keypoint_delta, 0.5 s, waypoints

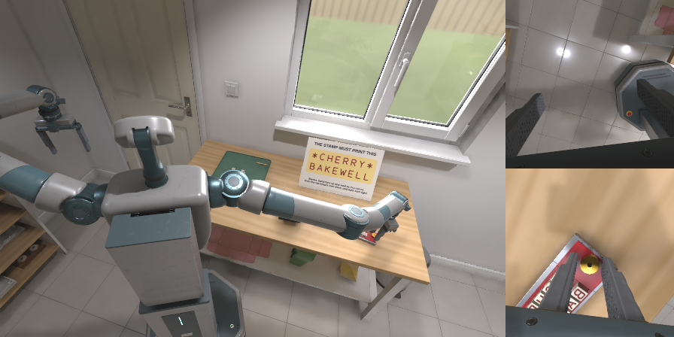R 651 1074 711, 0 100 0, 7 0 -100, 34. L -783 735 893, 0 100 0, 98 0 18, 128. Base. Camera 1112, 3 67 74, 100 -4 0

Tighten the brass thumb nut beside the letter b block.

R500499500502501467499501532 L500500500500500500500500500 B500500500
